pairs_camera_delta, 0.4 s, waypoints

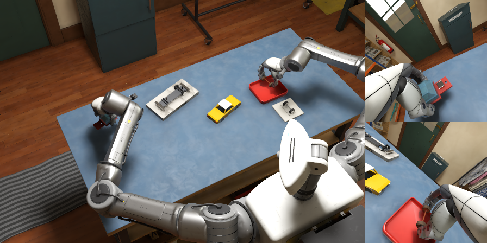R 376 -181 1898, 0 60 80, -59 -65 48, 51, tips 13 17 134, 25 84 136, 7 84 136, -11 47 60. L -301 -15 1728, 0 60 80, 70 57 -43, 46, tips 13 -18 134, 26 -81 136, 7 -81 136, -12 -46 60. Base. Camera 1477, 0 -60 -80

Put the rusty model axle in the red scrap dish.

R: position x=-2 y=+1 z=+0 rotation rx=+0.1 ry=+0.1 rz=+0.0 grip=-15 thumb thumb_x=+1 thumb_y=+17 thumb_z=-3 index index_x=-1 index_y=-10 index_z=-2 middle middle_x=+0 middle_y=-8 middle_z=-2 ring ring_x=+0 ring_y=+0 ring_z=+0 | L: position x=+0 y=+0 z=-1 rotation rx=+0.1 ry=+0.0 rz=+0.0 grip=-14 thumb thumb_x=+1 thumb_y=-15 thumb_z=-2 index index_x=-1 index_y=+6 index_z=-1 middle middle_x=+0 middle_y=+9 middle_z=-2 | base forward=+0 left=+1 turn_left=+0.0
